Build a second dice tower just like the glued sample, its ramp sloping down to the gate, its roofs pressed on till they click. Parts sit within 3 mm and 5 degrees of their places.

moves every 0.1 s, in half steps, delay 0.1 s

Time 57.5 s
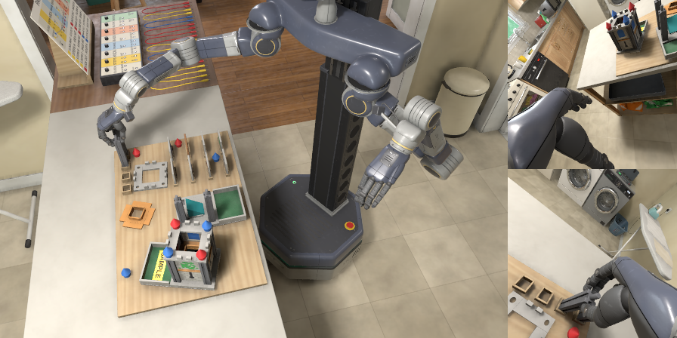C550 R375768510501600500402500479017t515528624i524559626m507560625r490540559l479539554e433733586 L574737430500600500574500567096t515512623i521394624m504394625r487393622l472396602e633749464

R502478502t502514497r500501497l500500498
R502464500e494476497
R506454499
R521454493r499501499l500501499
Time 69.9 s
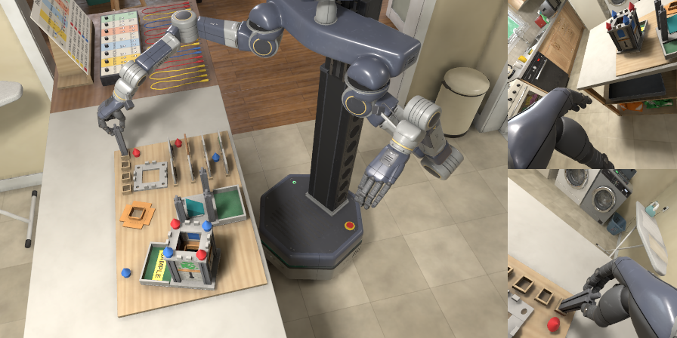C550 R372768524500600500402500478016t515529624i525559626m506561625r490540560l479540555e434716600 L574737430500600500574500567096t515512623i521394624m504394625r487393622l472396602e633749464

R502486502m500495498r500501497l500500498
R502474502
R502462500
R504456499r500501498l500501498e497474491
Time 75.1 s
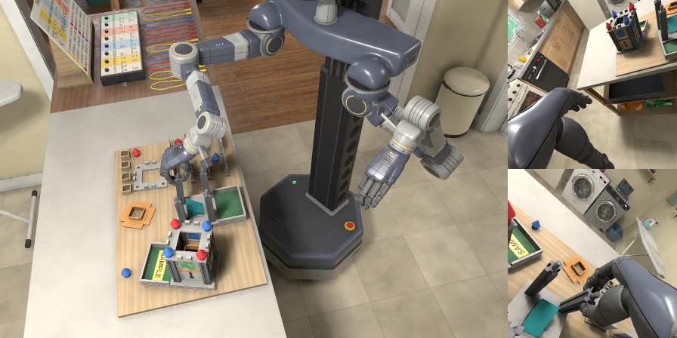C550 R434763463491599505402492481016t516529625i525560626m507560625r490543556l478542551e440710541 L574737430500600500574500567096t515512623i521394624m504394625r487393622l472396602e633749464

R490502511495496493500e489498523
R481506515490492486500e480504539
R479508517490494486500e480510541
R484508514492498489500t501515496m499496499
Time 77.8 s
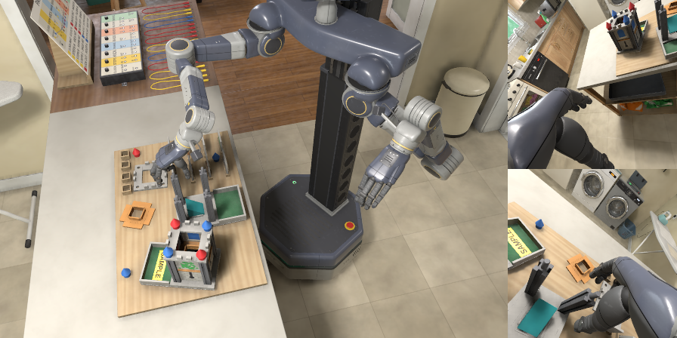C550 R430766466501600498403500478090t515494625i522600626m505598627r488564617l477550600e436712550 L574737430500600500574500567096t515512623i521394624m504394625r487393622l472396602e633749464

Rt500496499r500523500l496536497
Rr500509498l500515494
hold
hold
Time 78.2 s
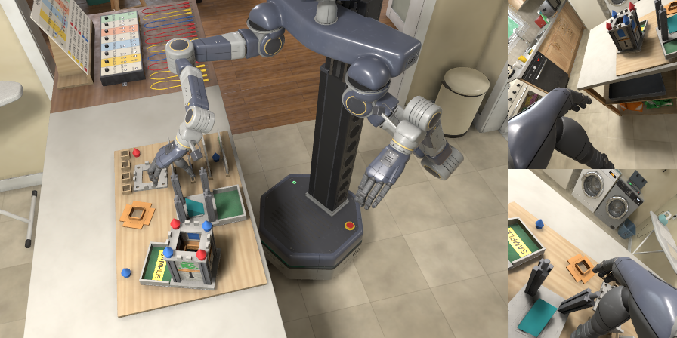C550 R430766466501600498403500478096t515487623i521606624m504606625r487605622l472603603e436712550 L574737430500600500574500567096t515512623i521394624m504394625r487393622l472396602e633749464

R500486502r500502500
R500474502r500501500
R502460502
R501452506t500504501i500492501m500496500r500496500l500497502
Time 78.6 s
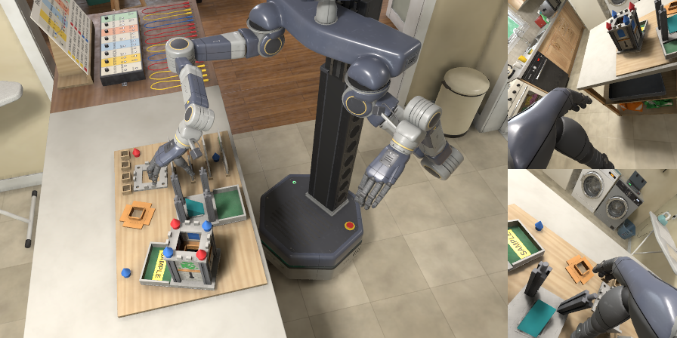C550 R430762466501600498402500478096t515488623i521606624m504606625r487607622l472604602e436710550 L574737430500600500574500567096t515512623i521394624m504394625r487393622l472396602e633749464

R501460520500498498500t500512501i500483501m500488500r500488500l500491505
R500478538t500513501i500485501m500488500r500488500e488484537
R500498565500496500500t500513500i500487500m500488500r500489500l500491504e483488556
R501514585502494502500t500512500i500487500m500488500r500488500l500491503
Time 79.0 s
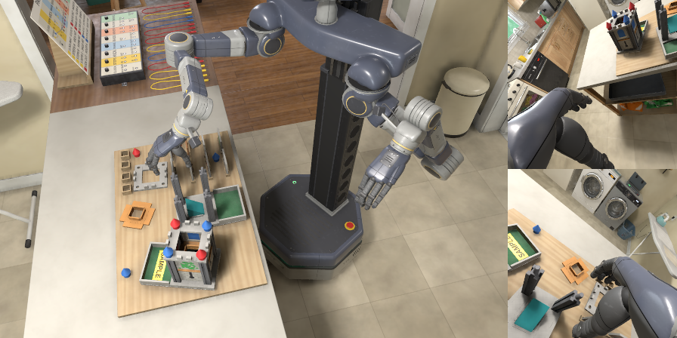C550 R430755471501600498403501477076t515500624i521589625m504595625r487595622l472596607e434706557 L574737430500600500574500567096t515512623i521394624m504394625r487393622l472396602e633749464

R502526595502494500500t500513500i500488500m500488500r500488500l500490502
R502532595500494500500t500513500i500488500m500488500r500488500l500487501
R502536593500494500500t500511500i500488500m500488500r500488500l500488500e492518594
R502538593502494500500t500509500i500489500m500488500r500488500l500489500e501510589
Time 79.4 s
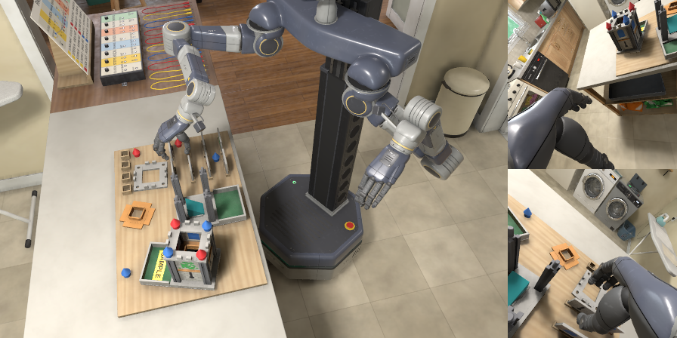C550 R430763494500600498404500471041t515518624i521571625m504577625r487578622l472578610e431710578 L574737430500600500574500567096t515512623i521394624m504394625r487393622l472396602e633749464

R502540593502494500500t500509500i500495500m500488500r500488500l500489500
R502542591502494500500t500509500i500497500m500495500r500494500l500496500
R502540583502496500500t500503500m500495500r500495500l501495500
R501540573502496500500t500504500e521516578
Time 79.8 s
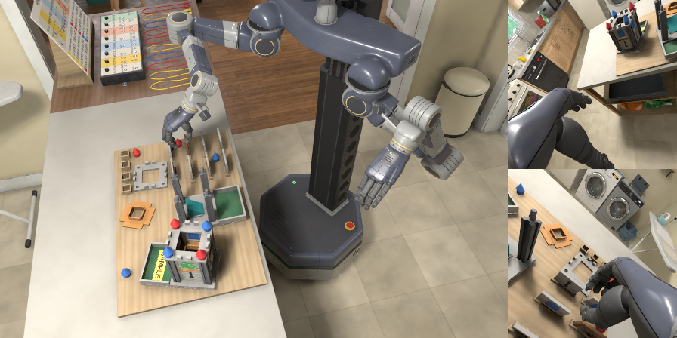C550 R431772514500600499405499467024t515527624i521565625m504567625r487567622l472569610e433714598 L574737430500600500574500567096t515512623i521394624m504394625r487393622l472396602e633749464

R504536557t500503499i500497499e521510560 Le500500498
R502530541500498500500t500502500i500499500e516508545
R500524524500498500500i500501500
R502518512
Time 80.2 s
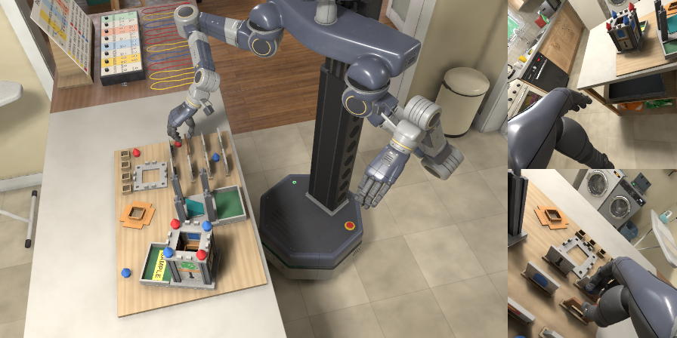C550 R431778523500600499406499466019t515529624i521563625m504564625r487565622l473567610e437716608 L574737430500600500574500567096t515512623i521394624m504394625r487393622l472396602e633749464

Ri500501500
hold
hold
hold
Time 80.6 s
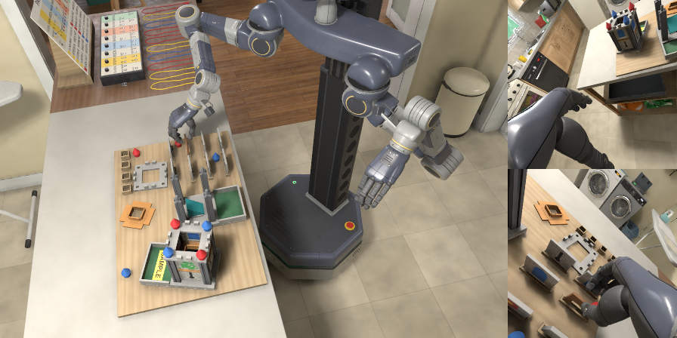C550 R431780523500600500406500465020t515529624i521565625m504564625r487565622l473567610e437717609 L574737430500600500574500567096t515512623i521394624m504394625r487393622l472396602e633749464

R500500502
hold
R502500500
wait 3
R500504502500496500500
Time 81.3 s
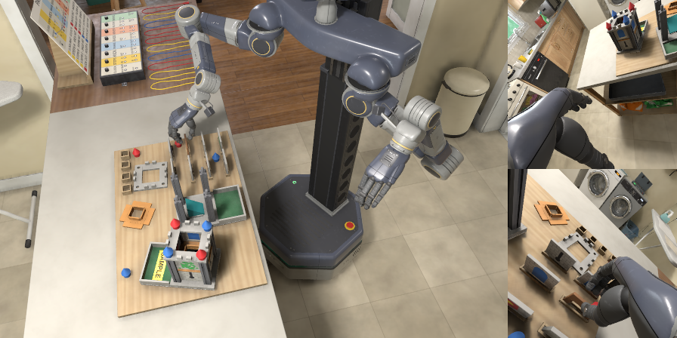C550 R431780523500600500406500465020t515529624i521565625m504564625r487565622l473567610e437717608 L574737430500600500574500567096t515512623i521394624m504394625r487393622l472396602e633749464

R500510502500492500500
R500522502500490500500
R500532502500492500500
R500528502
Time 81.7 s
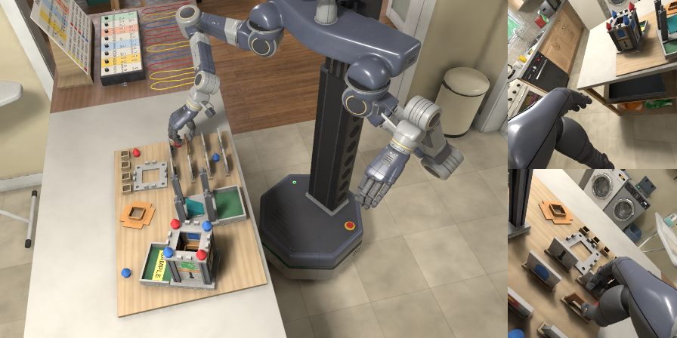C550 R431785523500600500409500459020t515529624i521565625m504564625r487565622l473567610e438719610 L574737430500600500574500567096t515512623i521394624m504394625r487393622l472396602e633749464

R500518502
R502508502
R502502502
hold
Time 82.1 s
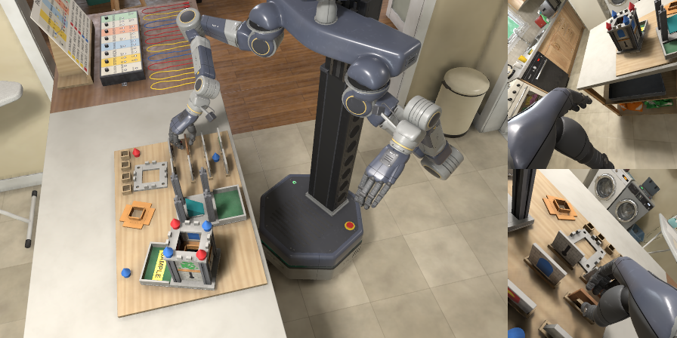C550 R431787523500600500409500459020t515529624i521565625m504564625r487565622l473567610e438721610 L574737430500600500574500567096t515512623i521394624m504394625r487393622l472396602e633749464

Rt500505500i500496500m500496500r500495500l500495500
Rm500495500r500494500
Rt500505500i500495500m500495500r500494500l500494500
Rt500505500i500495500m500495500r500494500l500494500
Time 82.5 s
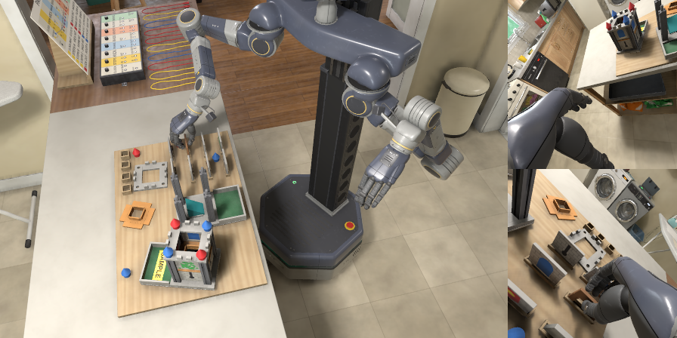C550 R431787523500600500409500459011t515534625i521560625m504560625r487559622l473561610e438721610 L574737430500600500574500567096t515512623i521394624m504394625r487393622l472396602e633749464

Rt500505500i500495500m500495500r500494500l500494500
Rt500505500i500495500m500495500r500494500l500494500
Rt500502500i500498500m500495500
Rt500503499i500498499m500500499r500497499l500497499
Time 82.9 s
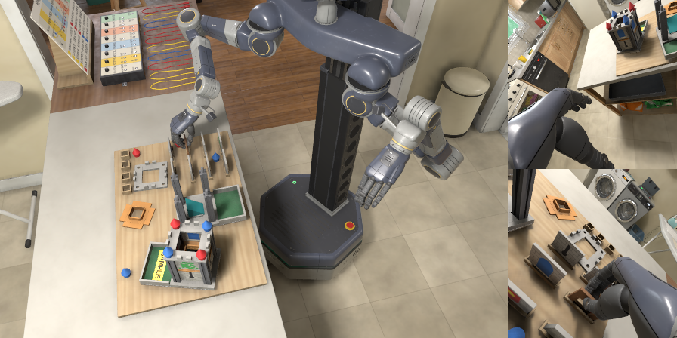C550 R431787523500600500409500459003t515537625i521557626m504554626r487552622l472554610e438721610 L574737430500600500574500567096t515512623i521394624m504394625r487393622l472396602e633749464

Rt501509497i500496498m500500499
Rt501514495i499493497m500499498r500499500l500499500
Rt501514495m500497498r500498499
Ri499492498
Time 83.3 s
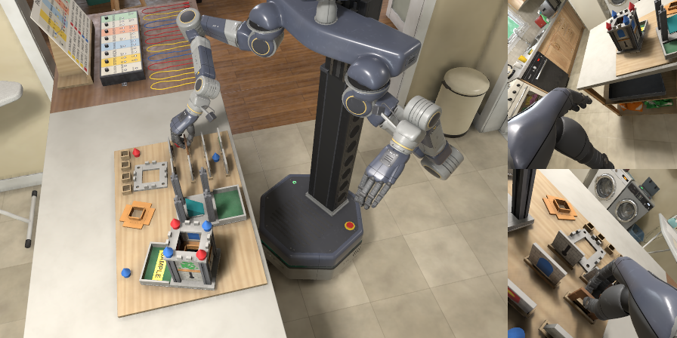C550 R431787523500600500409500459001t515539624i521557625m504554625r487551622l472552609e438721610 L574737430500600500574500567096t515512623i521394624m504394625r487393622l472396602e633749464

Rt501512496i500492497m500497499r501497499
Rr501498499
hold
hold
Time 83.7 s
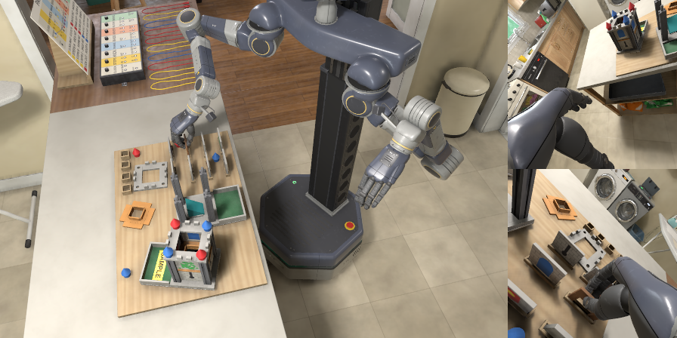C550 R431787523500600500409500459001t516539624i521556625m504554625r488550621l472552609e438721610 L574737430500600500574500567096t515512623i521394624m504394625r487393622l472396602e633749464

R502486500
R502470500e498476502
R502444500e498460502
R501418496500500498500e500448498
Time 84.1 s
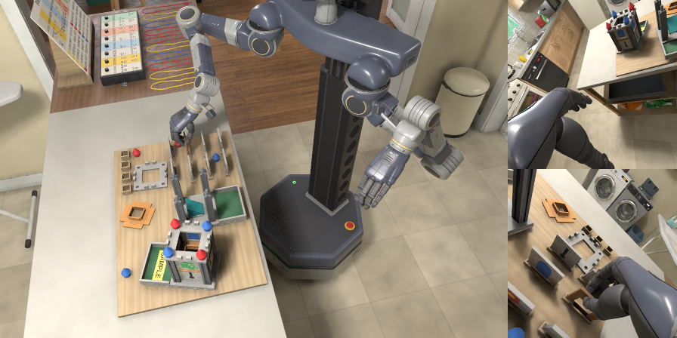C550 R431781523500600500409500459001t516539624i521556625m504554625r488550621l472552609e438716610 L574737430500600500574500567096t515512623i521394624m504394625r487393622l472396602e633749464

R504404488e498446488
R508400477503500496500e492448474
R512402463503500494500e488452456
R514408447503502492500e478480434
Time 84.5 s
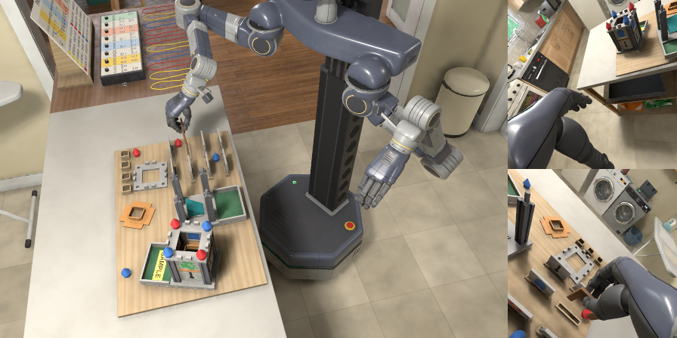C550 R432759518502600501409503460001t516539624i521556625m504554625r488550621l472552609e436705605 L574737430500600500574500567096t515512623i521394624m504394625r487393622l472396602e633749464

R520422432504502488500e473496413
R524436423504502486500e477492397
R525452413506502487500e486482389
R528464407506502487500e497478386
